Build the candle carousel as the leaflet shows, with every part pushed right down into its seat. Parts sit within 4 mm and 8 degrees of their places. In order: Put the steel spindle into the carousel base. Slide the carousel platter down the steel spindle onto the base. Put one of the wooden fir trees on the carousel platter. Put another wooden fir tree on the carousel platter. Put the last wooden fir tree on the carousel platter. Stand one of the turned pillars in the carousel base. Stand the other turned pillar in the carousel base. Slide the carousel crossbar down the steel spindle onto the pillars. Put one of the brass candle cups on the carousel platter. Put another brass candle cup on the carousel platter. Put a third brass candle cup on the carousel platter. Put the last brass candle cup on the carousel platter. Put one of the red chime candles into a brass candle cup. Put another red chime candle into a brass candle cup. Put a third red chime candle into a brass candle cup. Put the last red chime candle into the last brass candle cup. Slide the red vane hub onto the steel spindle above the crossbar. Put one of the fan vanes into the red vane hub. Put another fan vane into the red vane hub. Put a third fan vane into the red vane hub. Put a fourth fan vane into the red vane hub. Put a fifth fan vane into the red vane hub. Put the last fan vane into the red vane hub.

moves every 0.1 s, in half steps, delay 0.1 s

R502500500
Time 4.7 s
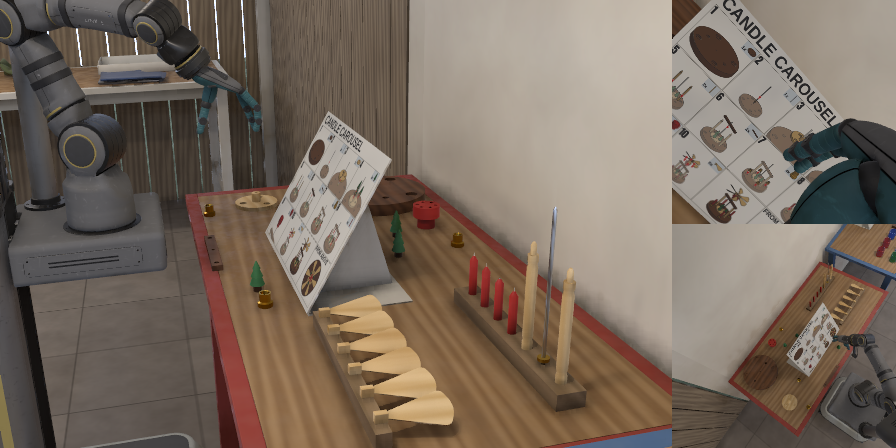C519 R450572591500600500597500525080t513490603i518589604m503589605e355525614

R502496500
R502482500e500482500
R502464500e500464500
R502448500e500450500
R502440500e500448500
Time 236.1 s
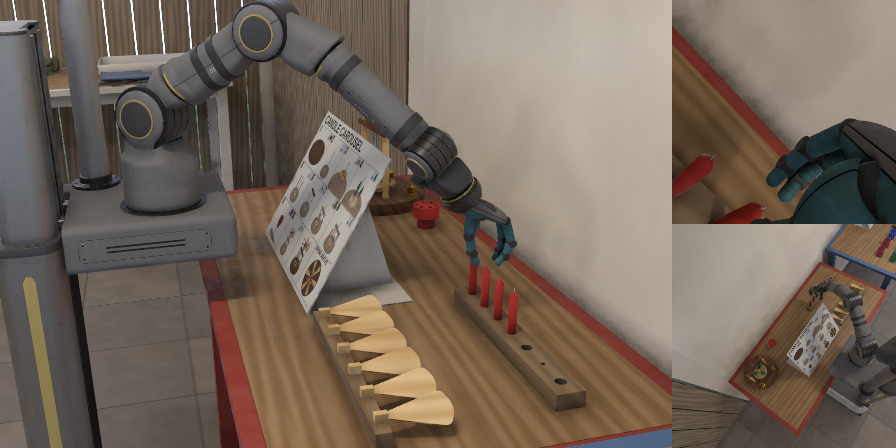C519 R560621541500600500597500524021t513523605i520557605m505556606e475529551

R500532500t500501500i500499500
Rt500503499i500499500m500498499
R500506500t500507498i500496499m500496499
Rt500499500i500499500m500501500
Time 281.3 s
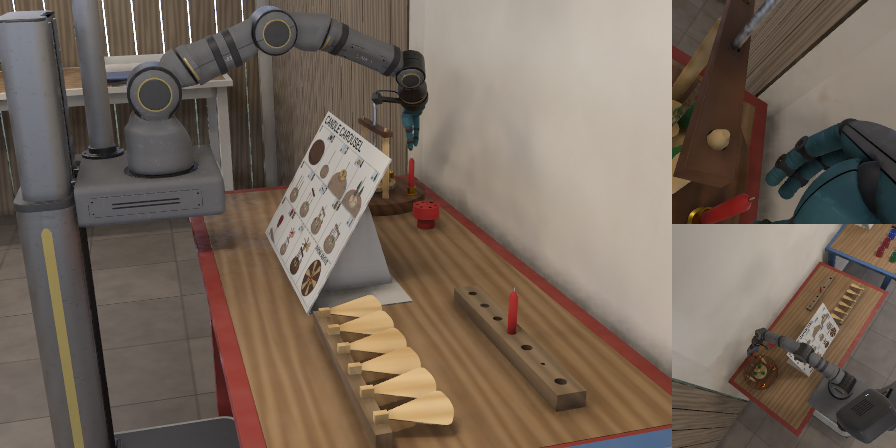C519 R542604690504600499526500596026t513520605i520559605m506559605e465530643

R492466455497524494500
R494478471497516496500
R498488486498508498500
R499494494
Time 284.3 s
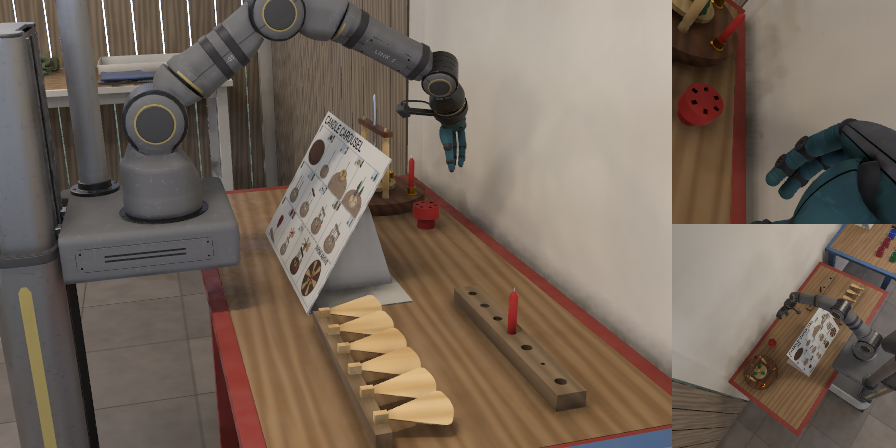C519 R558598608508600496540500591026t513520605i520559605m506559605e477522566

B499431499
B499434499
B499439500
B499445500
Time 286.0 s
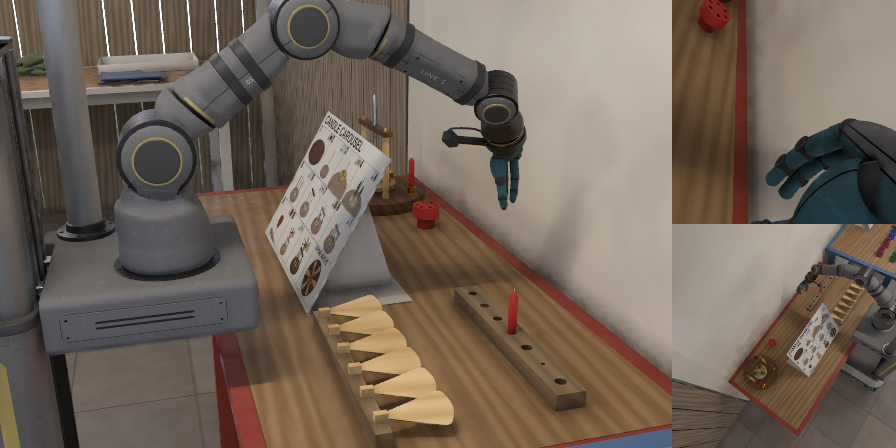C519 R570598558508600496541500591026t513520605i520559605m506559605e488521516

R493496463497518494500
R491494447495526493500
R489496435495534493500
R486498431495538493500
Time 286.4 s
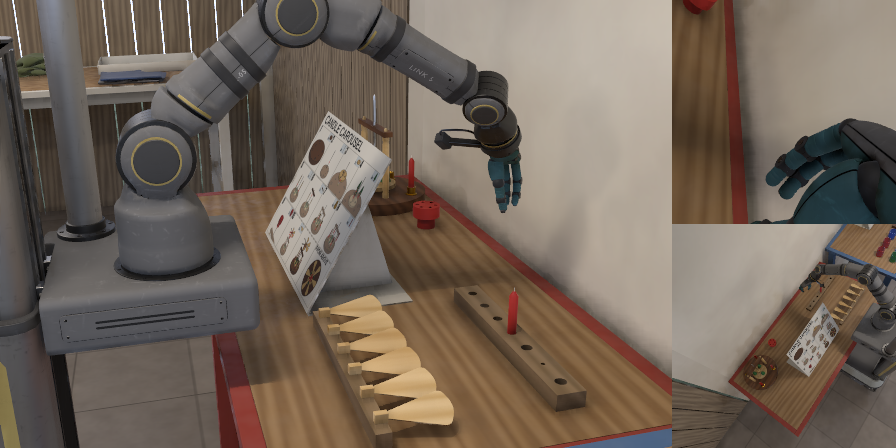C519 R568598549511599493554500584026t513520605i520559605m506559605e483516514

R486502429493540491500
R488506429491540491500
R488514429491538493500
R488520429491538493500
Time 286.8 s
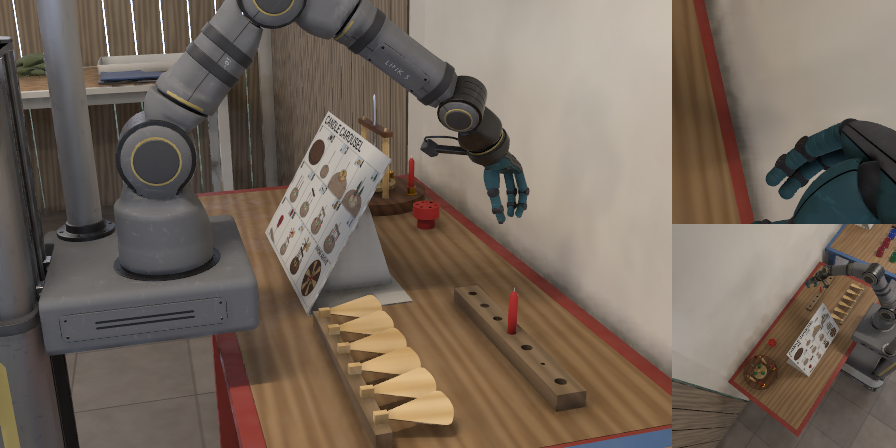C519 R566599536513598485574500568026t513520605i520559605m506559605e478510513

R488528427491540493500
R490536425489540493500
R490546431489536495500
R491550437491532495500
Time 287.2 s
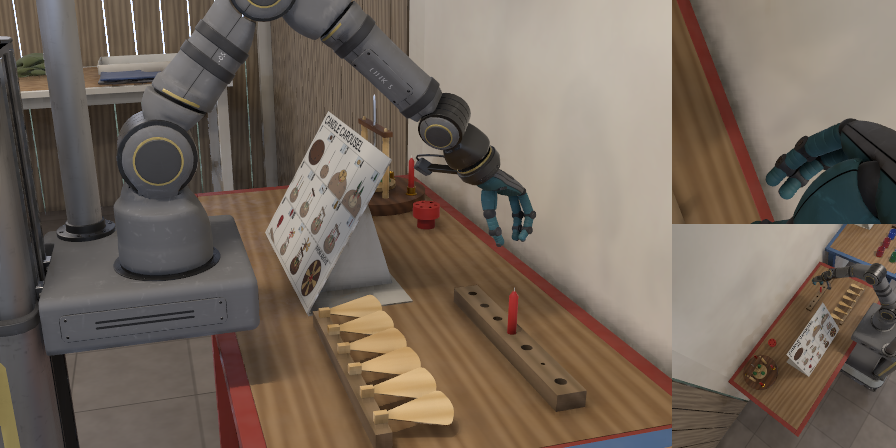C519 R564605522513596477588500548026t513520605i520559605m506559605e476510514

R492546455494524497500
R496534472496516499500
R498520488
hold
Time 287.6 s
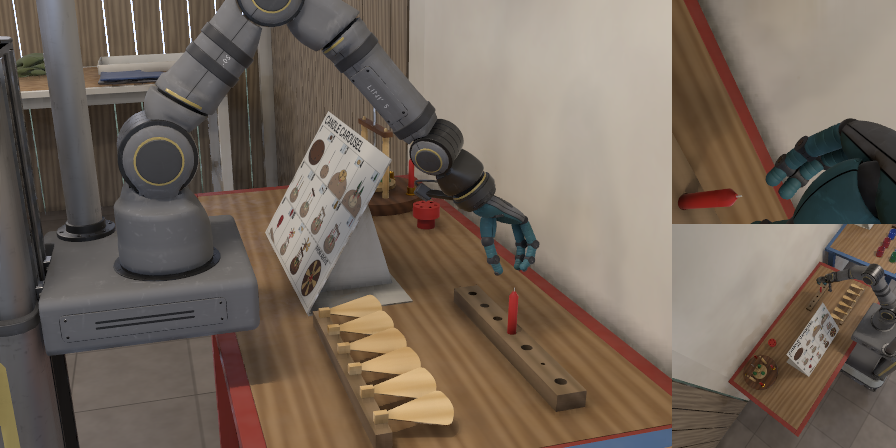C519 R563612516511596472593500537026t513520605i520559605m506559605e479512514

hold
hold
R505506503
R509514505
R515528506
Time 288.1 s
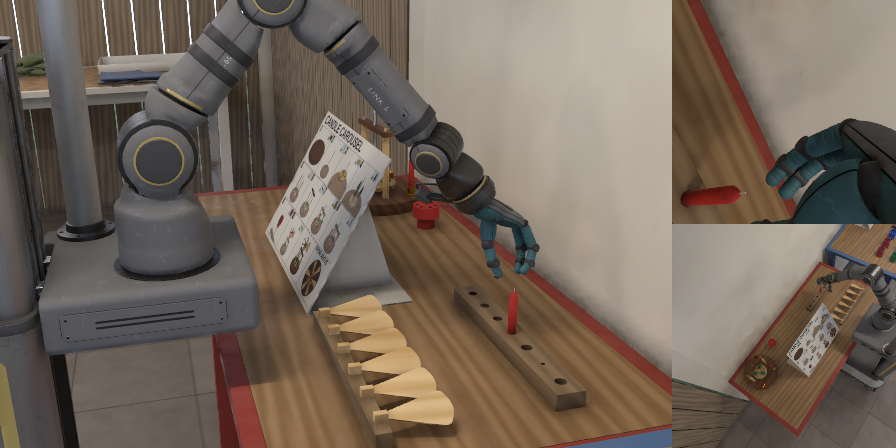C519 R564613516511595472593500537026t513520605i520559605m506559605e480513514

R515540506t500504500i500497500m500497500
R513550504i500498500m500499500
R505554503t501509498i499496499m500497499
R502544500t500501500i500499500m500499500
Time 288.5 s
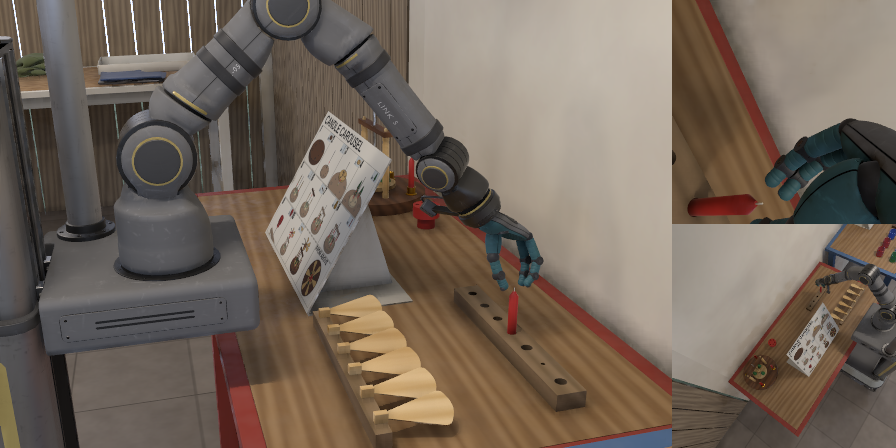C519 R566619517510595472593501537022t513522605i520557605m506558605e484516514

R500532500t500505499i500497500m500497500
R500516498t499498500i500499500m500499500
Rt500502500i500498500m500498500
Rt500497500i500501500
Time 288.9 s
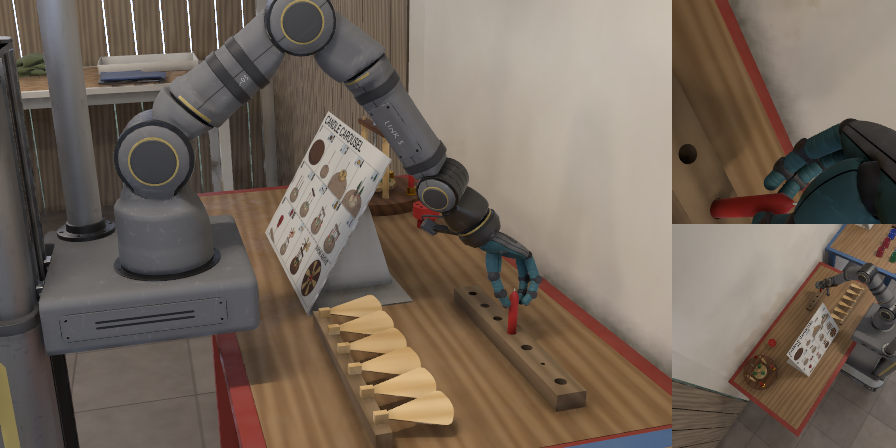C519 R566626517511595472593500537016t513526604i520554605m506555605e488520511

R500500500t500500501i500498500m500498500
Rt500503500i500495500m500495500
Ri500495500
Rt500505500i500495500m500495500
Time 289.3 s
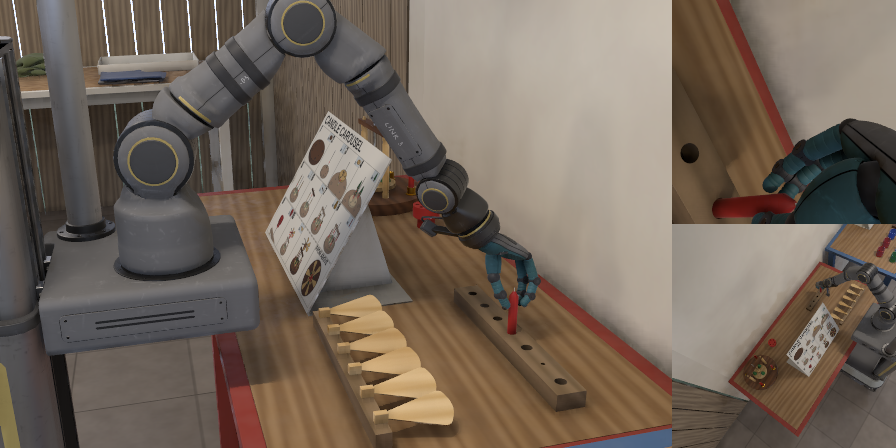C519 R566626518511595472593500537011t513527604i520551605m506551605e488520511

Rt500504500i500495500m500495500
Rt500499500i500499500m500495500
Rt500505498i499498499m500499499
Rt501511496i499496498m499498498
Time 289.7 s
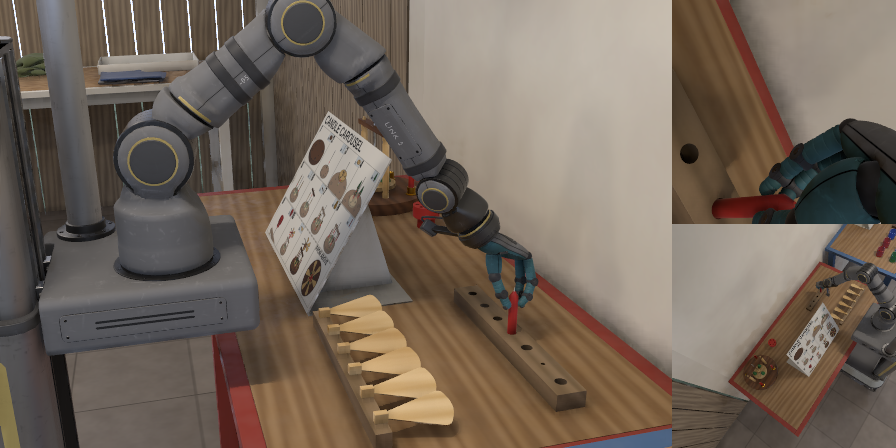C519 R566626518511595472593500537009t513527605i520549606m506548606e488520511

hold
Rm499497498
Ri499495498m500496498
Ri499494498
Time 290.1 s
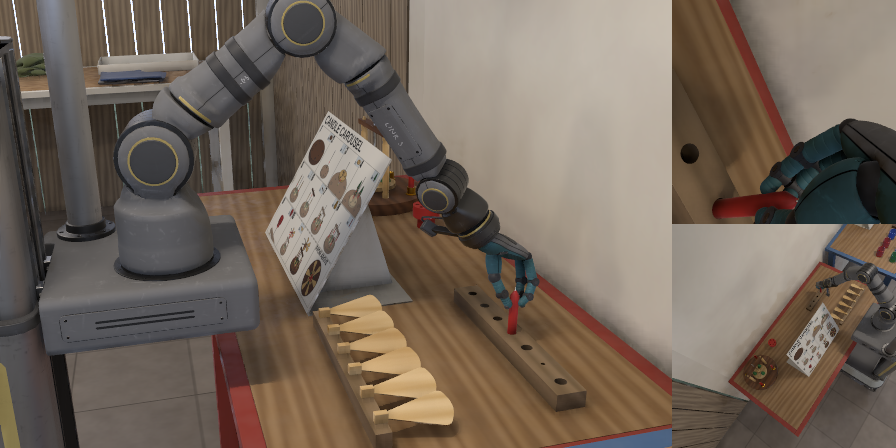C519 R566626518511595472593500537006t513530604i520549605m505548605e488520511

hold
hold
Rt501509497i498494498
R500498500t501510497
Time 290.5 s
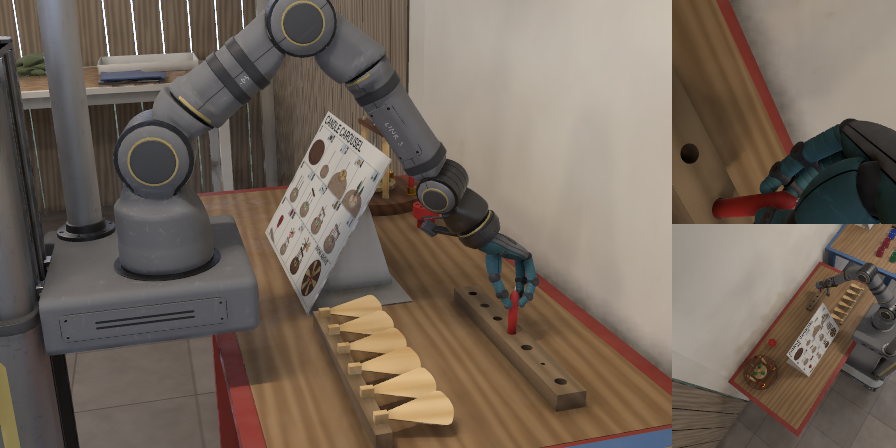C519 R566626518511595472593500537006t513530604i521549605m505548605e488520511

R500486500m500496498
R500474500i499493498
R500460502t501511497
R503452510
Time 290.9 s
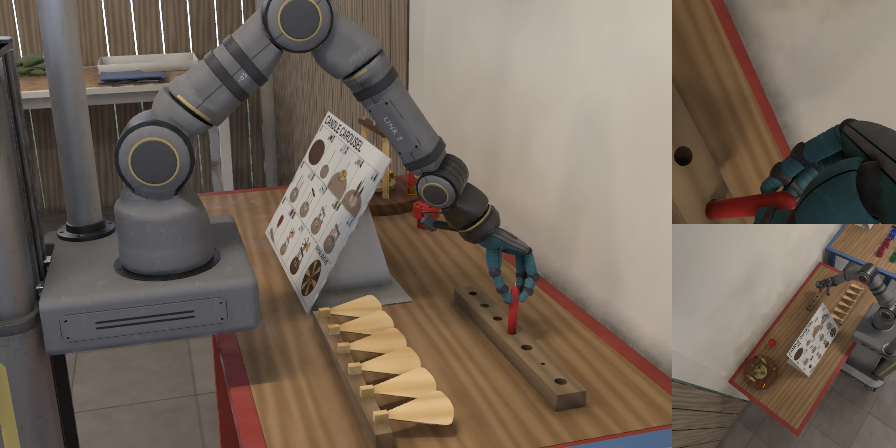C519 R566622518511595472593500537006t513530604i521549605m505548605e486518512

R506446527500502500500
R511440549500504500500t501511496i498493497m500495498
R516430572500506500500t501512496
R520420588500510500500
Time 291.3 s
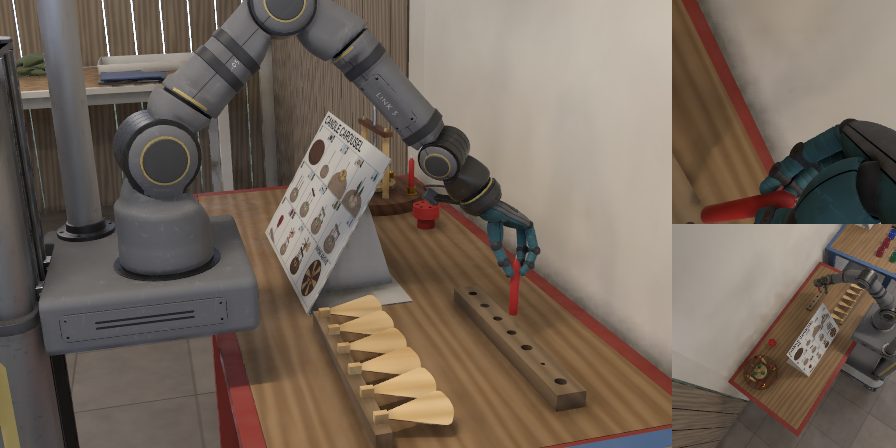C519 R567612525510596473594500535006t512530604i520549605m506548605e479516527

R520416598500514500500t502512496m499495498
R520414598498516498500
R519420592498516498500
R518430582498514498500
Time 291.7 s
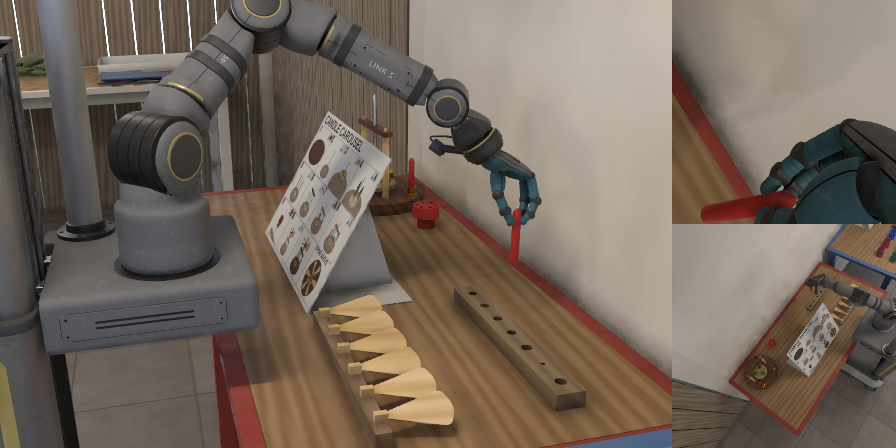C519 R571596543507596472596500527006t512530604i520549605m505548605e469523547

R513450561498512498500
R509468539500508500500
R504484518500504500500
R503492506
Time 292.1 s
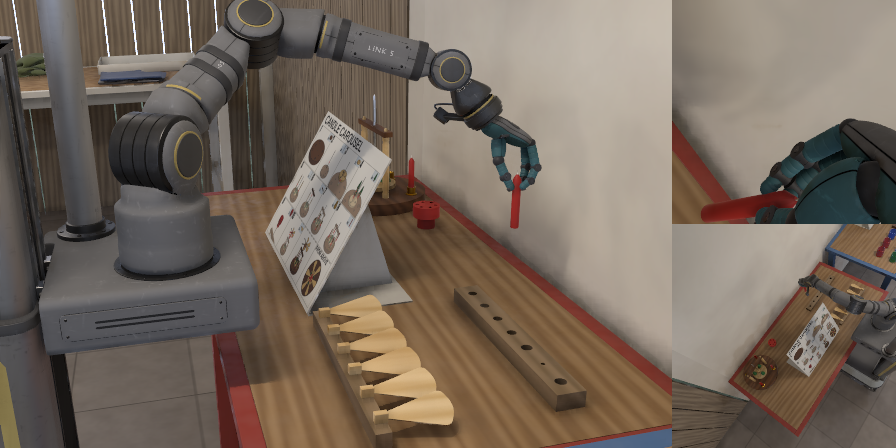C519 R572589552506596471598500521006t512530604i520549605m505548605e468528552

hold
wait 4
R501500496
hold
hold
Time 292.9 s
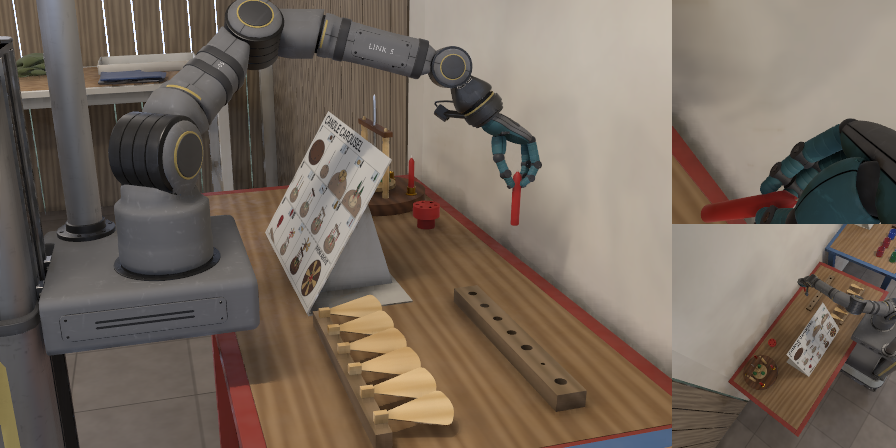C519 R572589553506595471598500521006t512530604i520549605m505548605e468528552

hold
hold
B500504500
B500511500
B500519500
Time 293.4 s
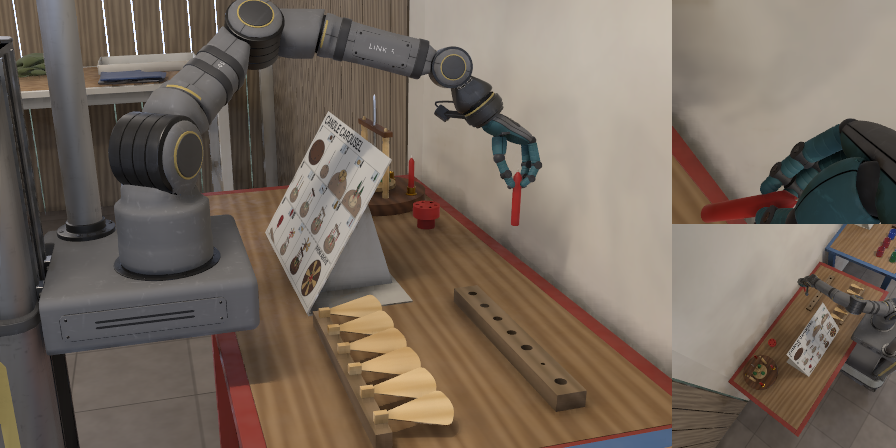C519 R572589554506596471598500521006t512530604i520549605m505548605e468528554

B500527500
B500535500
B500543500
B500549500
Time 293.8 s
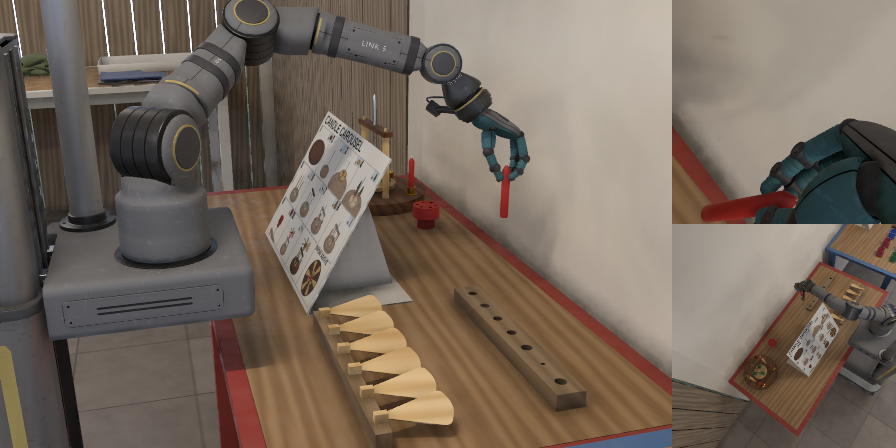C519 R569589567506595471598500521006t512530604i520549605m505548605e464528567

B501555500
B501560500
B500565500
R500498500 B500569500
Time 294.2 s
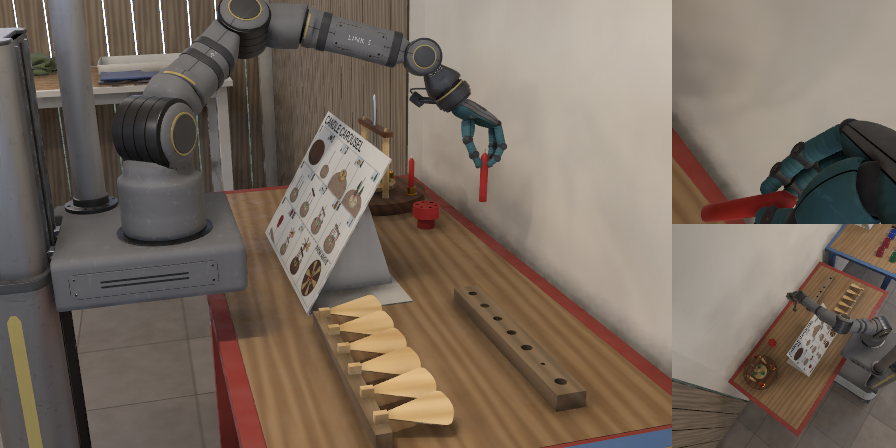C519 R563589592506595471598500521006t512530604i520549605m505548605e459528591

Ri498492497 B500571500
B500573500
B500574500
B501574500
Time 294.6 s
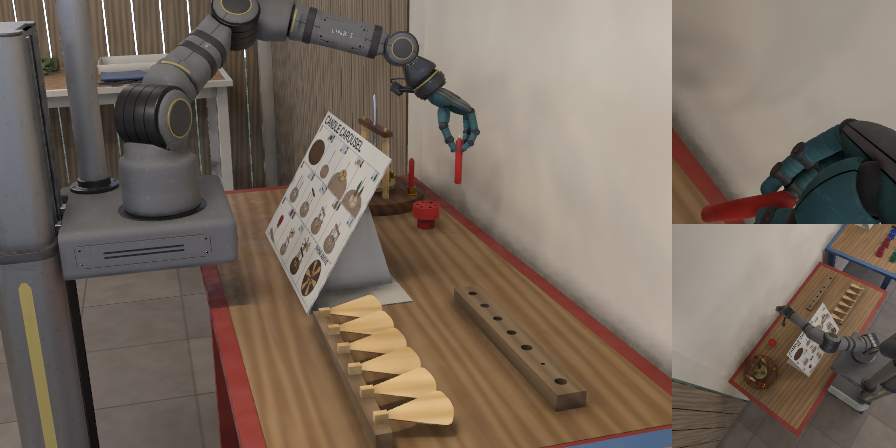C519 R557589617506595471598500521006t512530604i520549605m505548605e453528613

B501573500
B500572500
B500569500
B500565500
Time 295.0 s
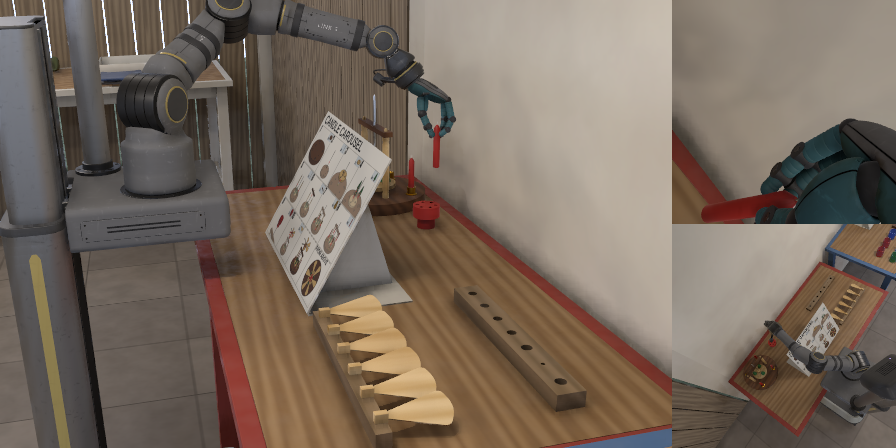C519 R549589651506595471598500521006t512530604i520549605m505548605e444528650

B501560500
B501555500
B500549500
B500542500
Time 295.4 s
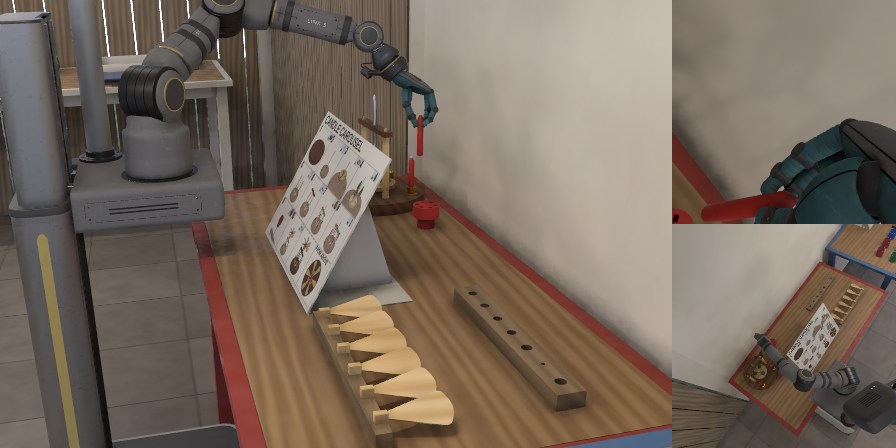C519 R544589674506595471598500521006t512530604i520549605m505548605e439528673

B500535500
B500528500
B500520500
B500511500
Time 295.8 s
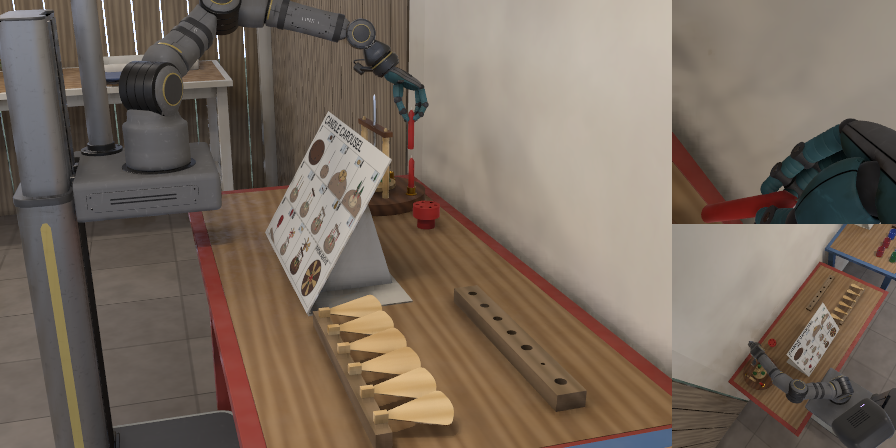C519 R541589686506595471598500521006t512530604i520549605m505548605e436528685

hold
hold
Rm500496499
hold
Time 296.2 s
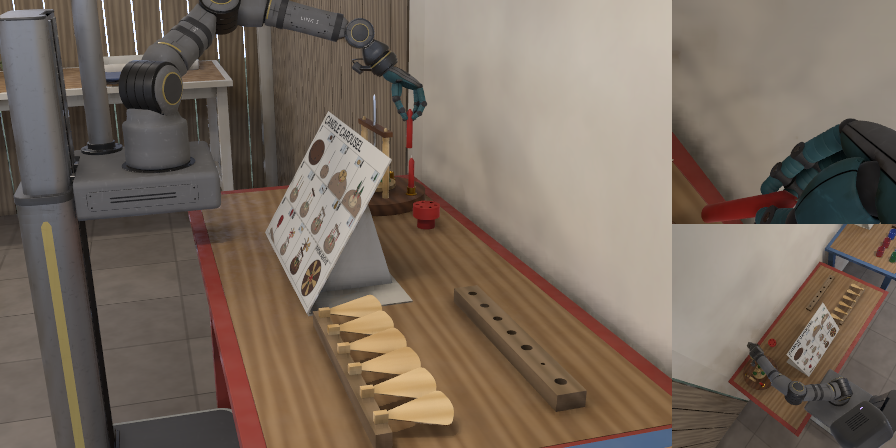C519 R541589686506595471598500521006t512530604i520549605m505548605e436528686

hold
hold
hold
B506500500
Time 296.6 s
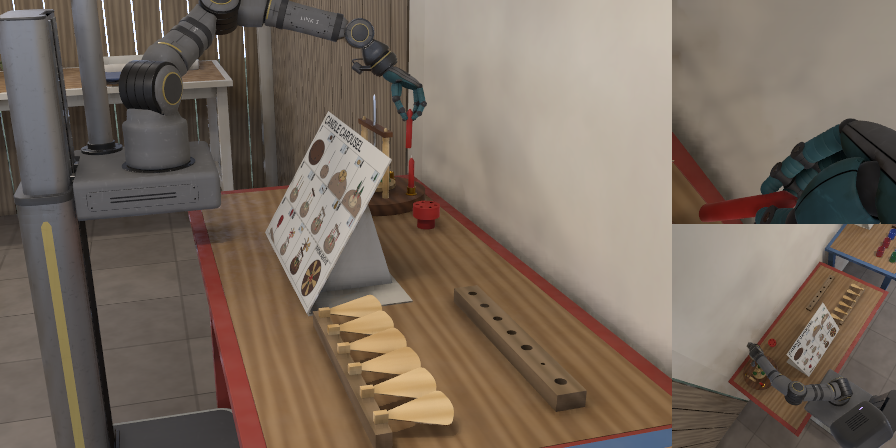C519 R540589686506595471598500521006t512530604i520549605m505548605e436528686

B515500500
B520500500
B514500500
hold
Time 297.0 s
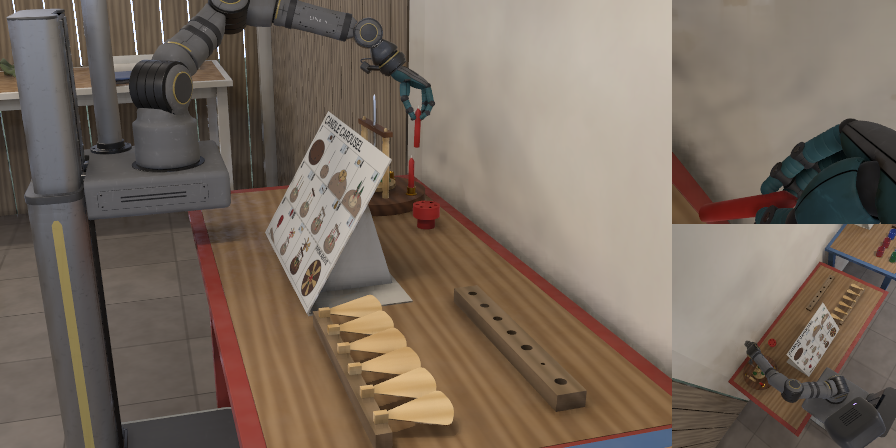C519 R547589688506595471598501521006t512530604i520549605m505548605e442528687

hold
hold
hold
R501500508500502500500
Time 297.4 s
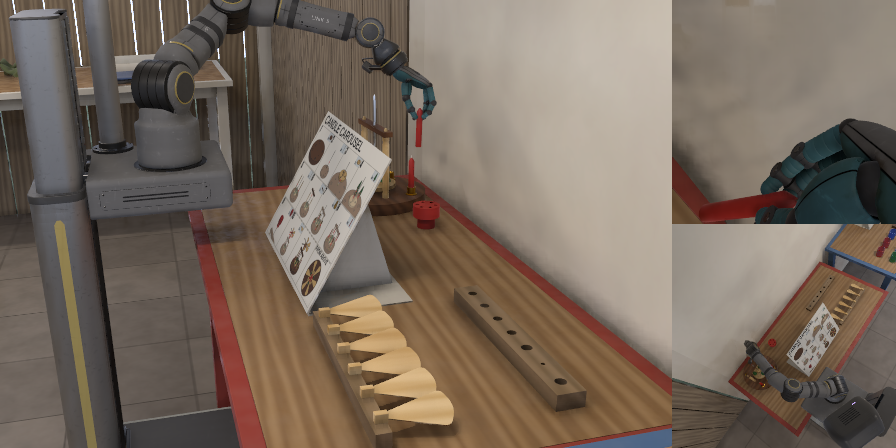C519 R546589688506595471598500521006t512530604i520549605m505548605e442528687

R499502522500504500500
R494506545502506500500
R491514566502510500500
R486524585504514499500
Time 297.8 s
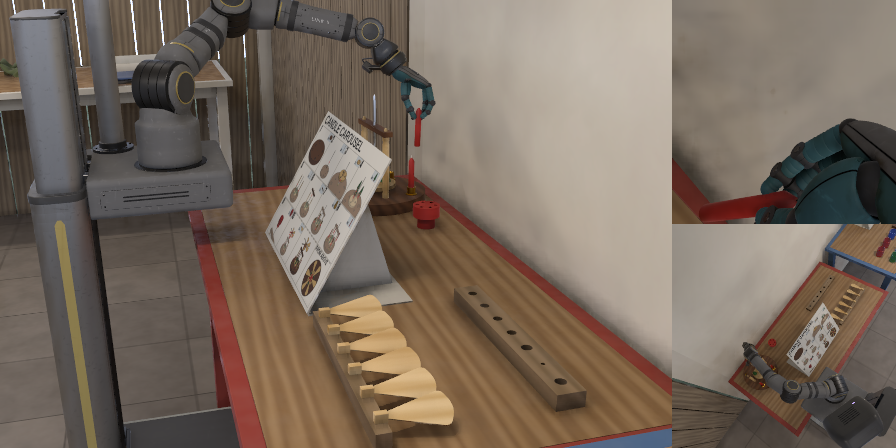C519 R546590695505596471598500517006t512530604i520549605m505548605e441532690

R479534596504516499500
R473546595506516499500
R470552591508516499500
R467562585508514499500
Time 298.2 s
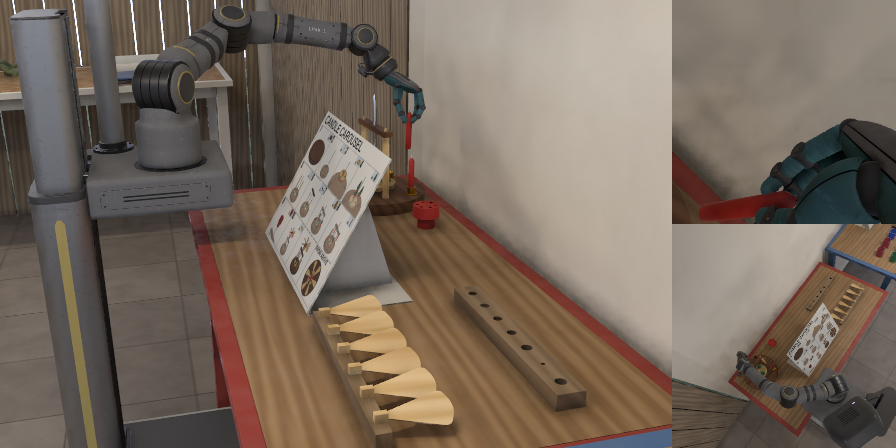C519 R541598712503596474600499507006t512530604i520549605m505548605e440542696

R465564582508514499500
R466566571506510499500
R470560557504508499500
R479548537502506500500
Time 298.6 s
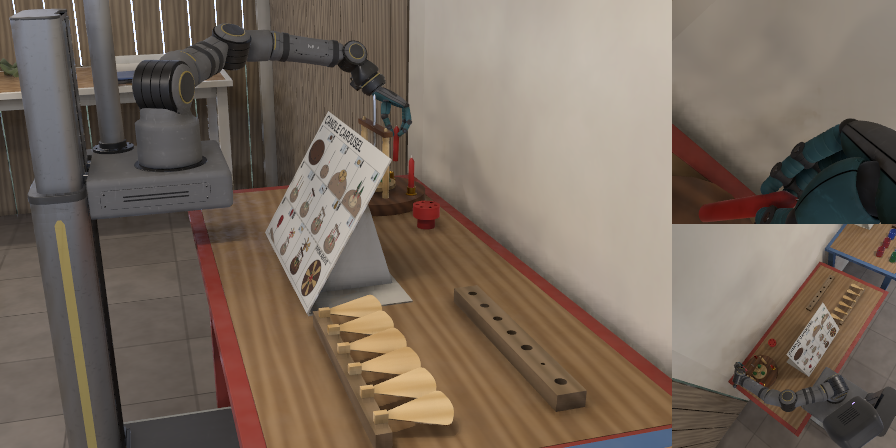C519 R534610726501597477600499500006t512530604i520549605m505548605e438552699

R489532522
R495516509
hold
hold
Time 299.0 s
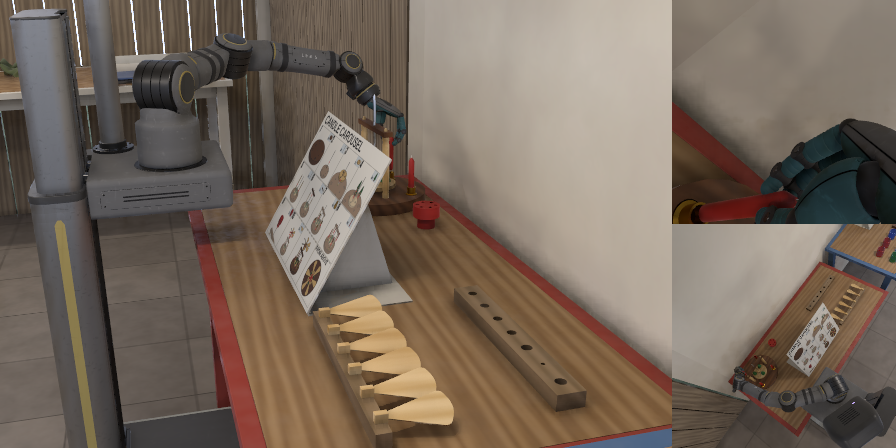C519 R533614730501597477600499498006t512530604i520549605m505548605e439555700

hold
hold
hold
R502498498
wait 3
R500500500
R498502500500500498500e490510503
R496504501497500496500
R496506501
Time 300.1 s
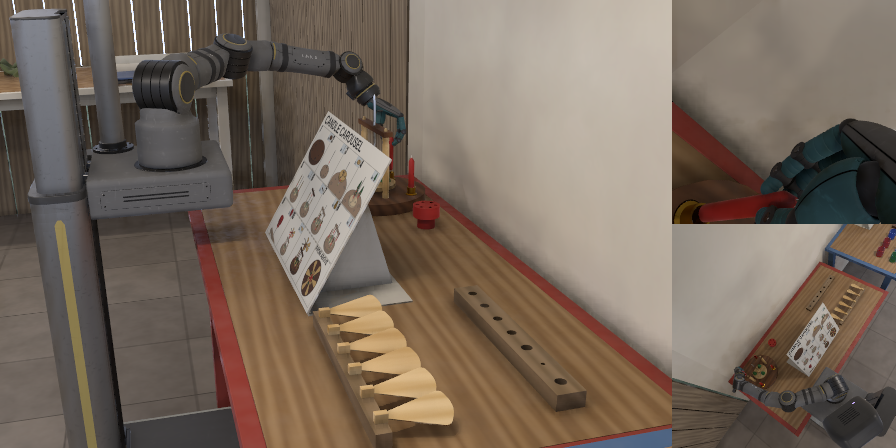C519 R533614730502597477600498498006t512530604i520549605m505548605e438557700

R498506498
R500506498
R500506498
R502508498
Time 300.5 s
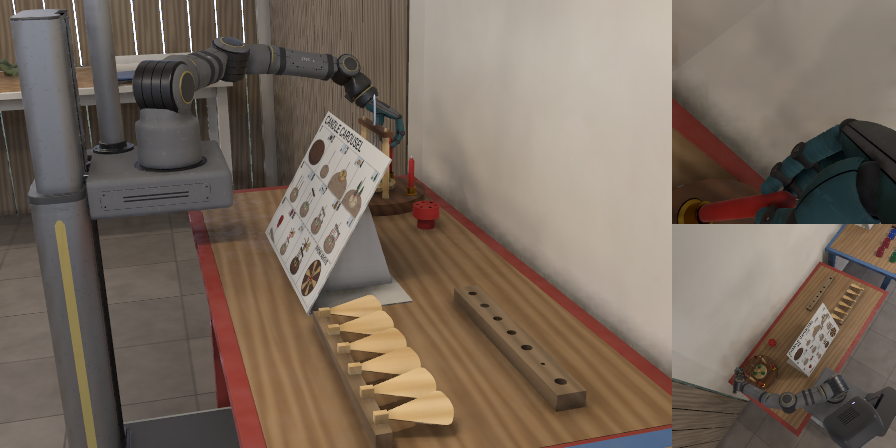C519 R532616730503597476600497498006t512530604i520549605m505548605e437558700

R502508498
R500510498
R502496498
R500492498
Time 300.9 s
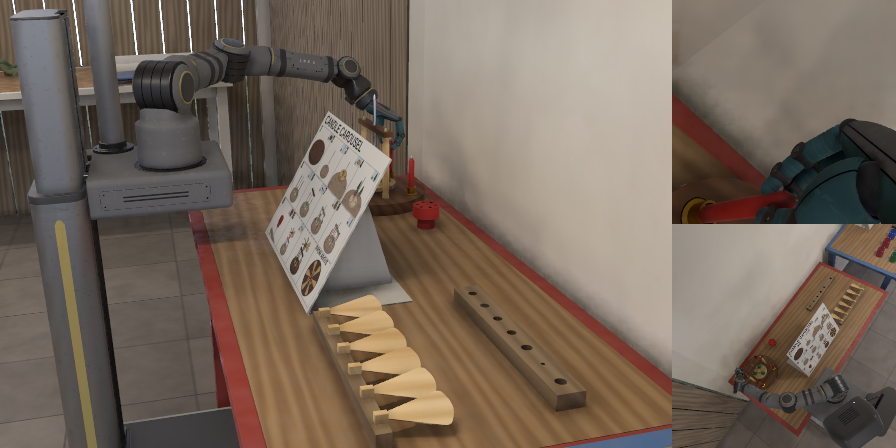C519 R532617730503597476600497498006t512530604i520549605m505548605e438558700

hold
Rm500495497
hold
hold
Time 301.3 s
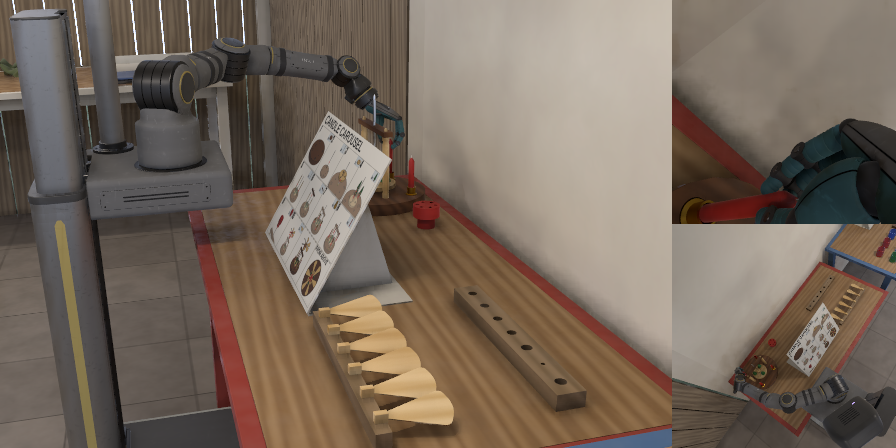C519 R532616730503597476600497498006t512530604i520549605m505548605e437558700

R502496498
R502492498
R502490498
R500490498
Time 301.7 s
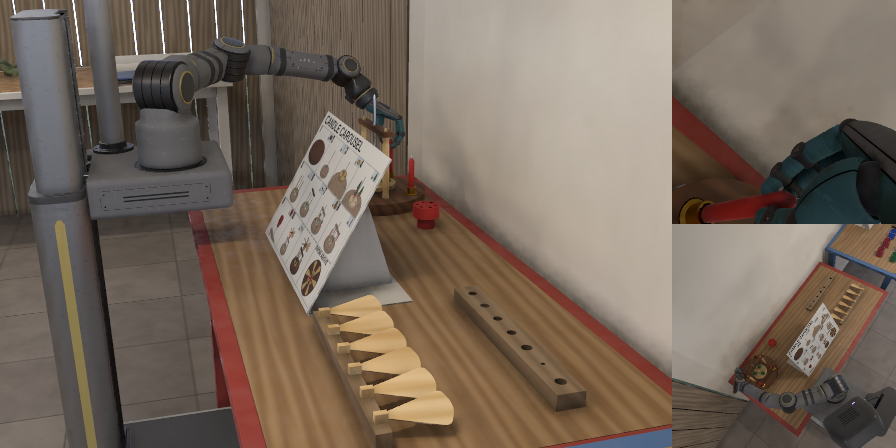C519 R532616730503597476600497498006t513530604i520549605m505548604e437557700

hold
hold
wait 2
R502500498502500502500
R502502498504500501500
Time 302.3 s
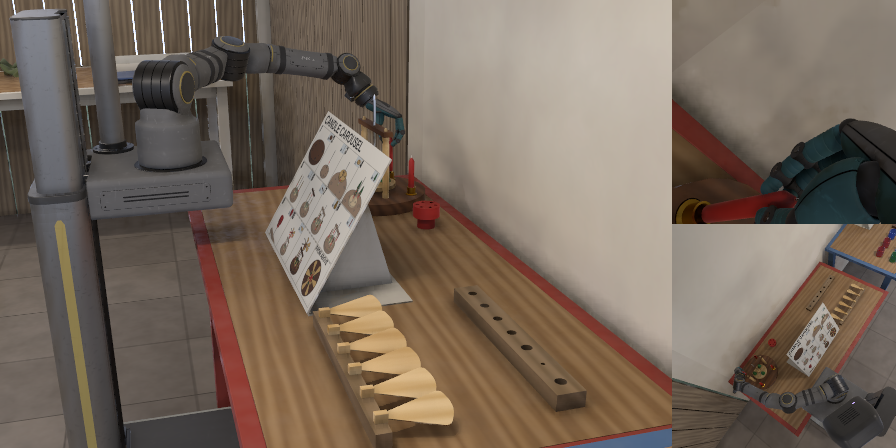C519 R532615730503597476600497498006t513530604i520549605m505548604e437557700

R502504498506500501500
R500506498504500501500
R500506498
R500508498
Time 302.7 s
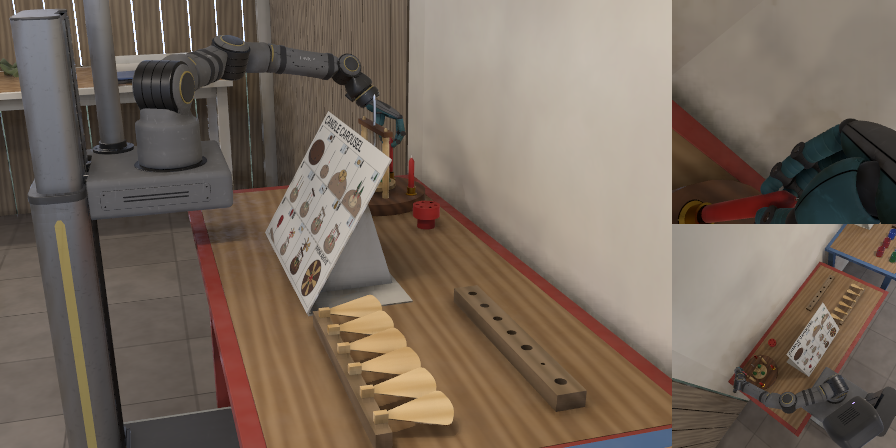C519 R532616730502598479600498498006t513530604i520549605m505548604e437556700

R502508498
R500510500
R502510500
R500512498
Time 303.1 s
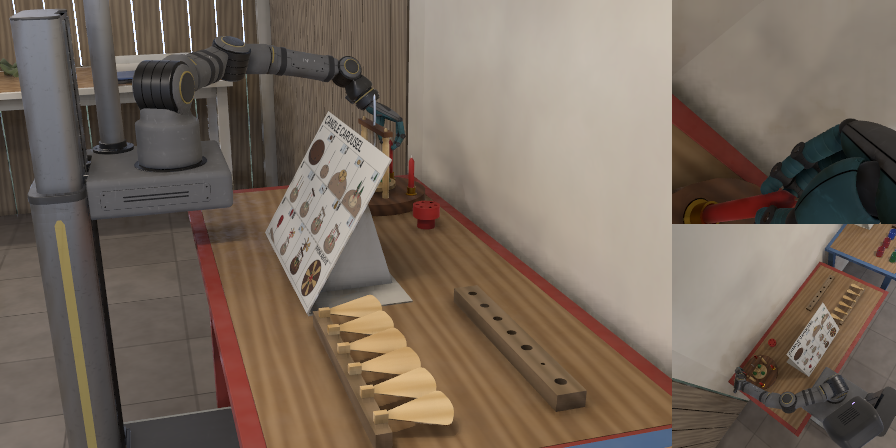C519 R532618730501598479600498498006t513530604i520549605m505548604e438557700

R502512498
R500512498t501512496m500496499
R500510498
R500508498
